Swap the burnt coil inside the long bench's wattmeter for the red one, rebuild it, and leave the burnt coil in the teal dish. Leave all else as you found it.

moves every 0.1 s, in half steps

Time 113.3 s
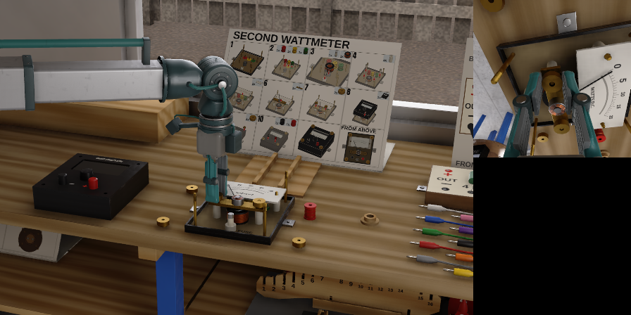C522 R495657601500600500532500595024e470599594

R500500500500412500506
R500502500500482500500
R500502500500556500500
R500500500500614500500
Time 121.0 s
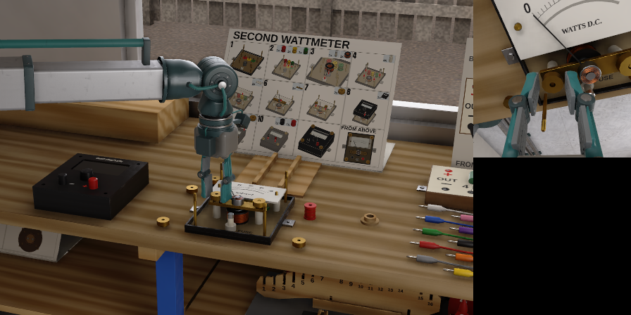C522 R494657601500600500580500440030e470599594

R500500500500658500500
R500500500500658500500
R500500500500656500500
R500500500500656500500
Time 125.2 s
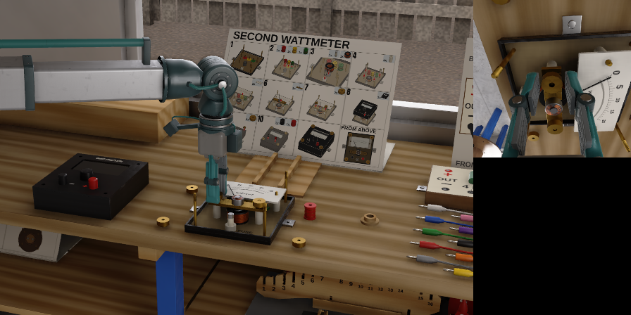C522 R495657601500600500542500591030e471599594

R500500500500654500500
R500500500500656500500
R500500500500656500500
R500500500500656500500
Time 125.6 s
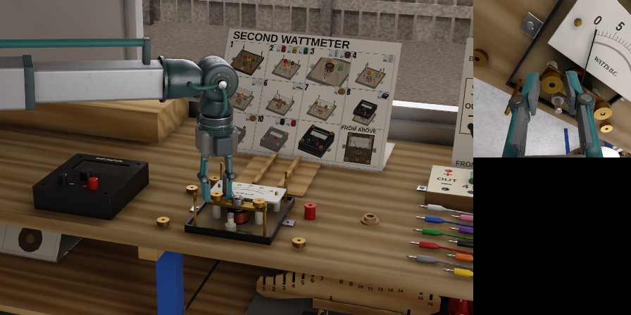C522 R495657601500600500594500535030e471599594

R500500500500656500500
R500500500500656500500
R500500500500656500500
R500500500500656500500
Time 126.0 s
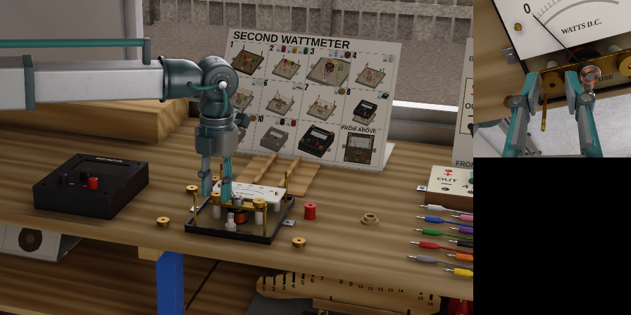C522 R495657601500600500586500449030e471599594

R500500500500656500500
R500500500500656500500
R500500500500656500500
R500500500500658500500
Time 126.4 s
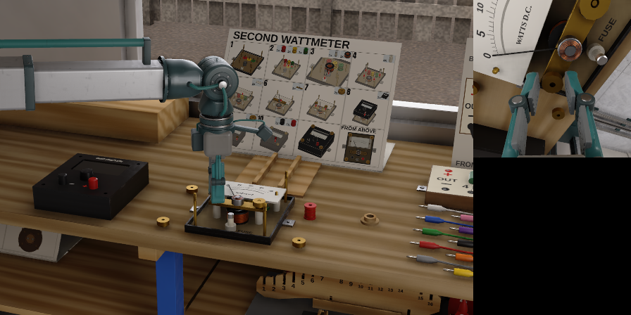C522 R495657601500600500503500400030e471599594

R500500500500658500500
R500500500500656500500
R500500500500656500500
R500500500500648500483
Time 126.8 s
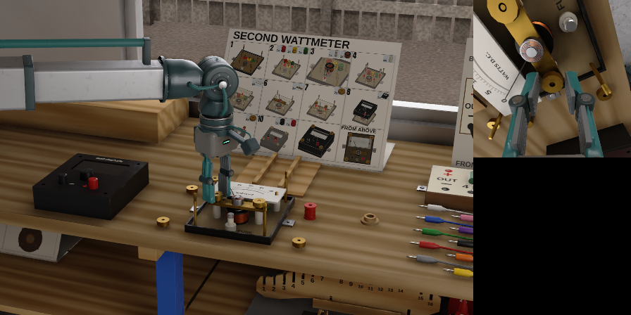C522 R495657601500600500423500436030e471599594

R500500500500610500500
R500500500500558500500
R500500500500478500500
R500500500500412500500
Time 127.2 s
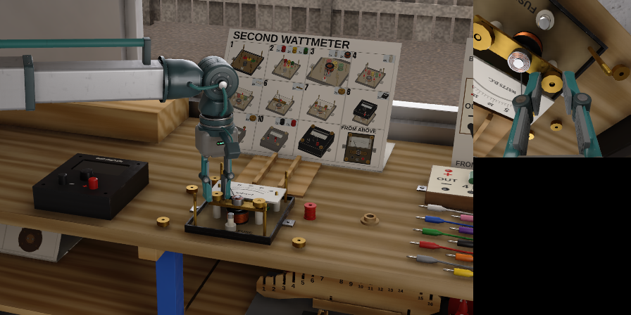C522 R495657601500600500407500463024e471599594

R500500500500366500500
R500500500500350500500
R500500500500346500500
R500500500500344500500
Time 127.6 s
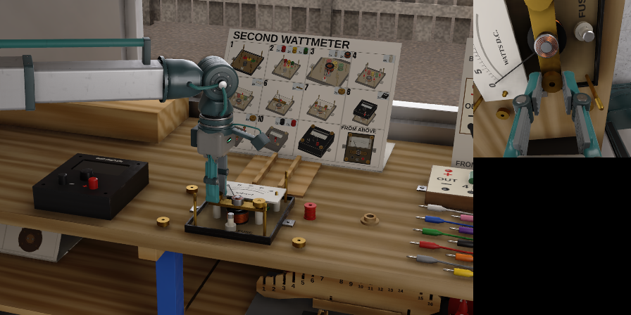C522 R494657601500600500472500404024e471599594

R500502500500344500500
R500502500500344500500
R500502500500344500500
R500502500500342500500
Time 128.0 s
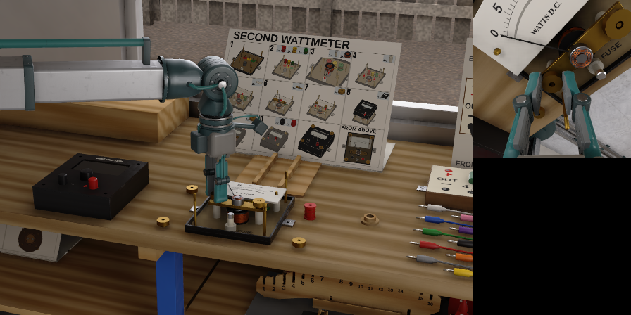C522 R494657601500600500548500412024e471599594

R500502500500342500500
R500502500500344500500
R499502501500344500500
R499502501500344500500
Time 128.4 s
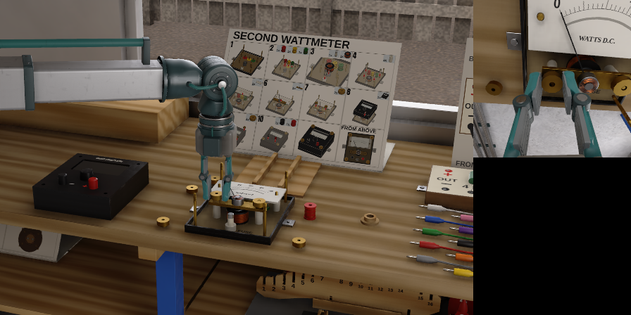C522 R495657601500600500600500494024e470599594

R499502501500342500500
R499502501499344501500
R499502501499344501500
R499502501499344501500
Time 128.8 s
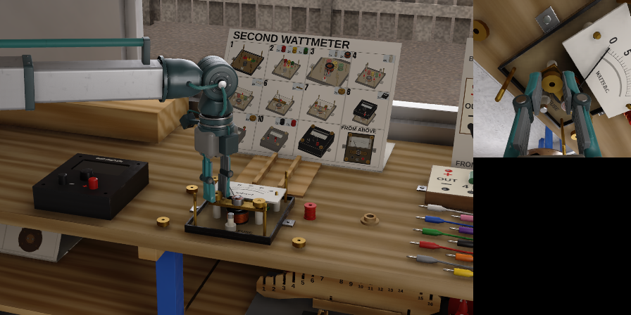C522 R495657601500600499567500574024e470599594

R499502501501342501500
R499502501501350501500
R499498501501390501500
R499494501500434500500
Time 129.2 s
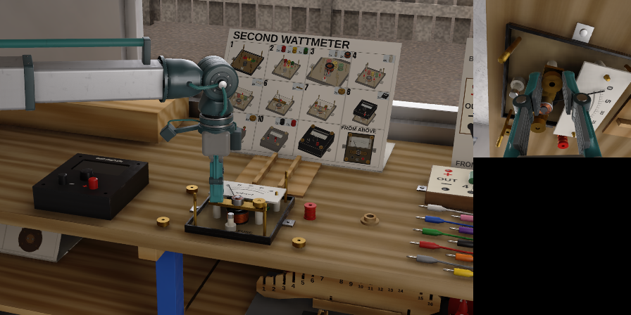C522 R495657601500600500497500600024e471599594

hold
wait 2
R500498500
hold
hold
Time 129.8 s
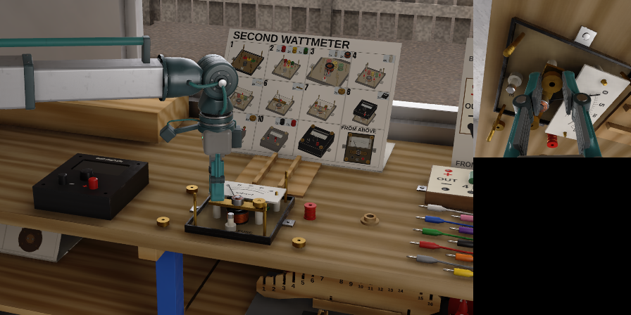C522 R495656601500600500489500599024e471598594

R499482499500540500500
R497468500500580500500
R487462504500612500500
R473468509500622500500
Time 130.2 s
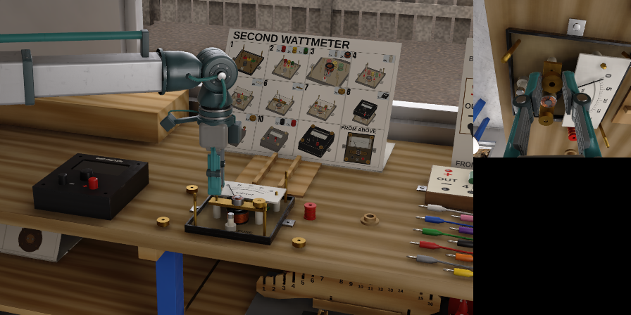C522 R494652601500600500524500597024e470595594

R453482518500624500500
R437494521500624500500
R425508525500624500500
R419520528500624500500
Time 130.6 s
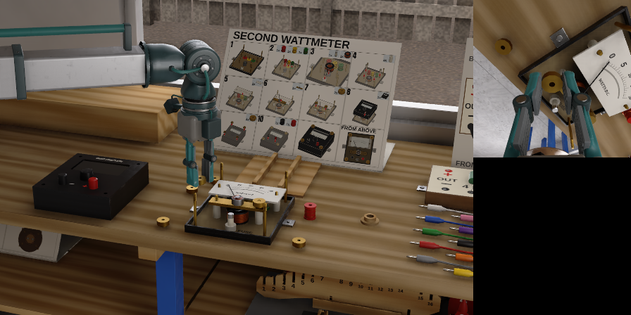C522 R485650604500600500581500558024e461593597

R423536527500624500500
R432550524500624500500
R449560519500626500500
R464562512501626501500
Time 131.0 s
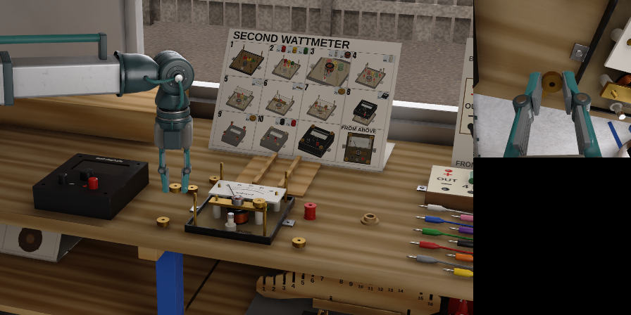C522 R474656608500600500600500500024e449599600

R480556508501626501500
R490548504500618500500
R496538501500584500500
R497532500500546500510
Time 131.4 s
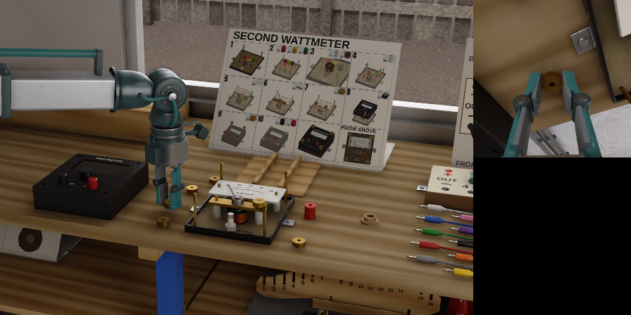C522 R470666609500600500573500431024e447607601

R500520500500518500509
hold
hold
hold
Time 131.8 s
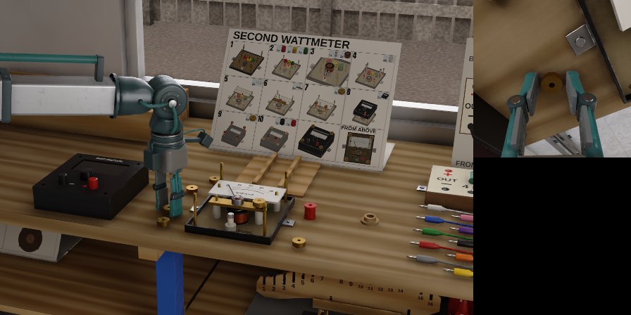C522 R470669609500600500567500426033e447609601

hold
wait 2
R501486499500542500500
R504470499500584500500
R510448496500618500500
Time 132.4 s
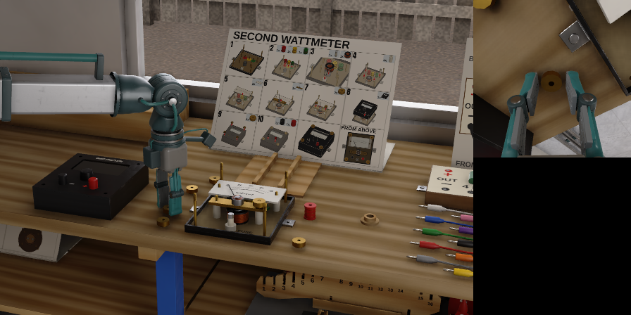C522 R471667609500600500552500415033e447608601

R521436493500628500497
R540430487500632500500
R560430481500634500500
R577440473500634500500
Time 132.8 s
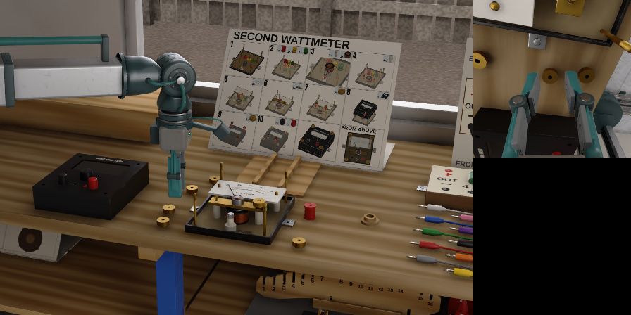C522 R476656607500600500480500402030e453598599

R590452469500634500500
R595466466500632500500
R600476468500632500500
R602484465499632499500
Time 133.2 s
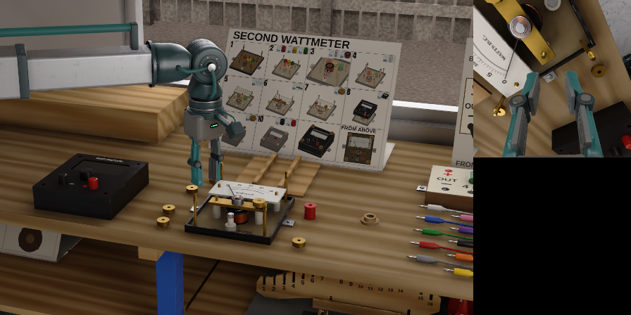C522 R491649602500600500418500443030e468592595

R602490465499632499500
R600498465499634499500
R591506468500634500500
R574518476500632500500
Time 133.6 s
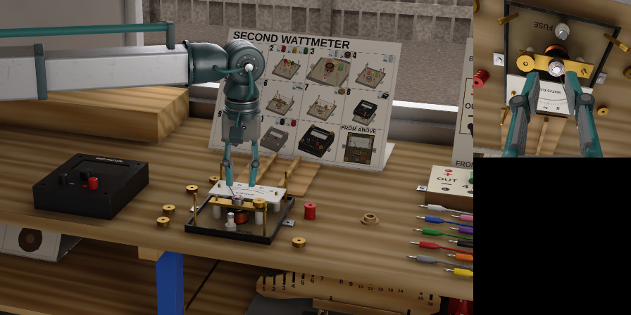C522 R508648597500600500401500516030e484591591

R553532483500632500500
R530540491499632499500
R513542496499626499500
R504534499499590499500
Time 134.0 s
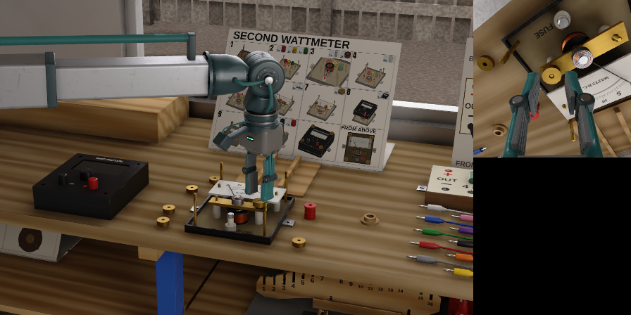C522 R515654594499600500439500579030e491596589

R500526500501550499500
hold
hold
hold
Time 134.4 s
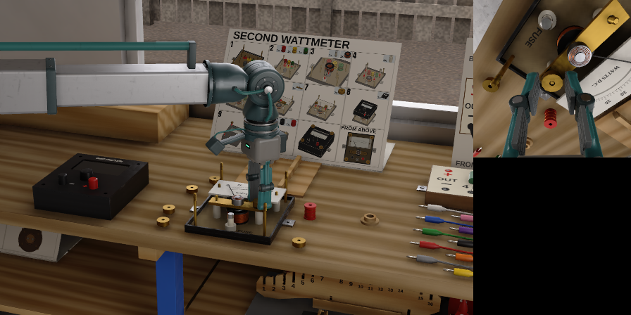C522 R515657594500600500457500590030e491599588

R500500500
hold
hold
R500500500499500501483
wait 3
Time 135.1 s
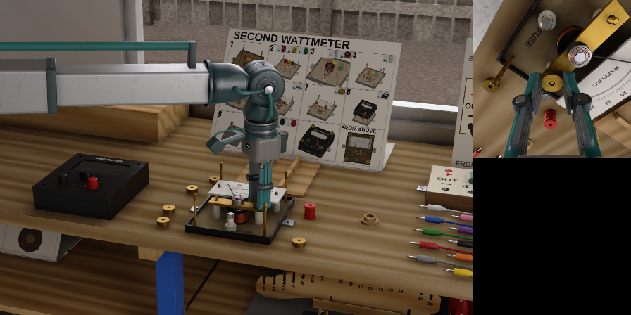C522 R515657594499600500457500590024e491599589

hold
hold
hold
hold
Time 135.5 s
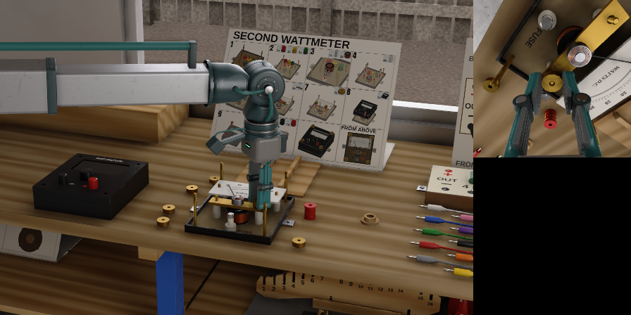C522 R515657594499600500457500590024e491599589

R500500500500474500500
R500500500500426500500
R500500500500380500500
R500500500500354500500
